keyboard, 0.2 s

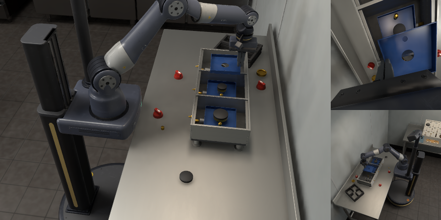R 321 906 1298, 1 100 -1, -99 1 13, 1. Base. Camera 1095, 0 67 74, 100 0 0

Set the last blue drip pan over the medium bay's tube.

> d4 f5 w48 e1 x1
